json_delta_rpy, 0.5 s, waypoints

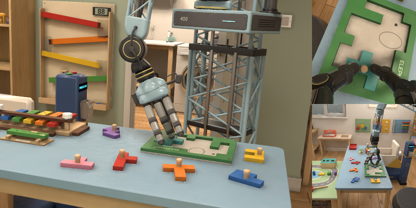R 553 181 44, -21 42 -88, 79 61 11, 19, tips 0 -21 175, 30 110 168, 0 22 178, -30 110 168. Camera 1534 885 388, -77 -60 -21, -62 78 6

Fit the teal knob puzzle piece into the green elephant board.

{"arm": {"position": {"x": 1.1, "y": 1.2, "z": 15.2}, "rotation": {"roll": 0.0, "pitch": 0.0, "yaw": 0.1}, "grip": 0.15, "thumb": {"thumb_x": 0.0, "thumb_y": -6.0, "thumb_z": 1.0}, "index": {"index_x": 0.0, "index_y": 1.6, "index_z": -1.1}, "middle": {"middle_x": 0.0, "middle_y": -0.8, "middle_z": 0.0}, "ring": {"ring_x": 0.0, "ring_y": 1.6, "ring_z": -1.1}}}
